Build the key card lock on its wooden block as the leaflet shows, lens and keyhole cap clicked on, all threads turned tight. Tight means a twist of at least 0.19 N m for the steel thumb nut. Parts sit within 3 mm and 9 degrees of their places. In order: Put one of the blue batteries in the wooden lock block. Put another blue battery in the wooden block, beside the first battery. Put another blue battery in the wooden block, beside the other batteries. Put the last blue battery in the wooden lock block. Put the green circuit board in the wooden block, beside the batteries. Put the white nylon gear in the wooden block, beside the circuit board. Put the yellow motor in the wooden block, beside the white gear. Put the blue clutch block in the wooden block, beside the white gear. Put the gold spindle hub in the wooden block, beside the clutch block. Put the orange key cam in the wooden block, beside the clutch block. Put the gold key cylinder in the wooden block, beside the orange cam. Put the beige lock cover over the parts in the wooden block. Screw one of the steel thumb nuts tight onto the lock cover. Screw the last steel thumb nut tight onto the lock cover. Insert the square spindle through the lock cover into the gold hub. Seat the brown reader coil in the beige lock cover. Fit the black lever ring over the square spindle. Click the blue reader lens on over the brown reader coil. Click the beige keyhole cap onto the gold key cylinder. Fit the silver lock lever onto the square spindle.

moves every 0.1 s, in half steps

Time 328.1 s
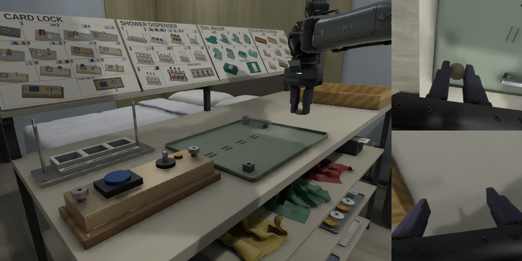C517 R621519529500600500427500432094e687420523 L571549434501600501432500573025e582491346

L413498448
L411500449
L411500449
L411502446
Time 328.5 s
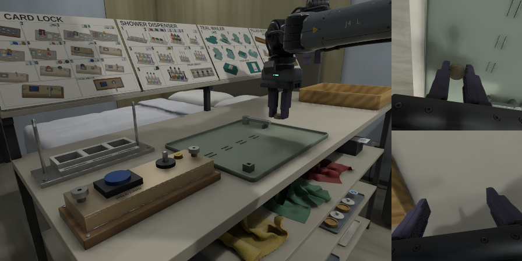C517 R621519529500600500427500432094e687420523 L551549423501600501432500573025e589490341

L411500446
L411500449
L411500449
L411500449
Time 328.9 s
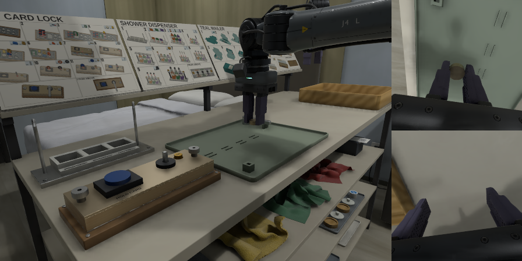C517 R621519529500600500427500432094e687420523 L534549412501600501432500573025e594490346

L411500449498500501500
L411500449
L410498447
L410498447
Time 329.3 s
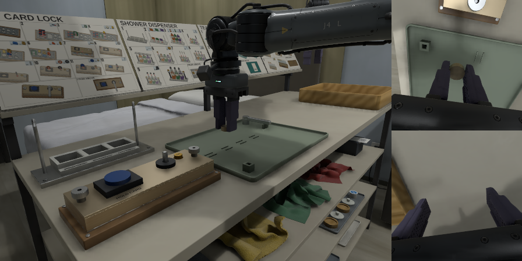C517 R621519529500600500427500432094e687420523 L511549399501600501432500573025e590491355

L411500449
L411500449
L413500448
L421504451
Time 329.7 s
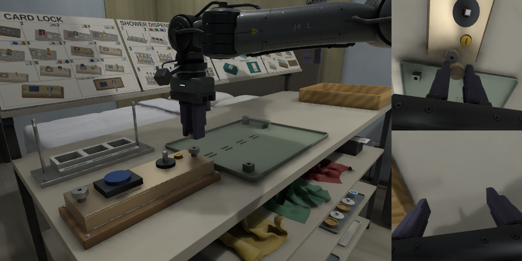C517 R621519529500600500427500432094e687420523 L494549389501600500432500573025e578492361

L434512461
L461524478
L488528492
L502522499
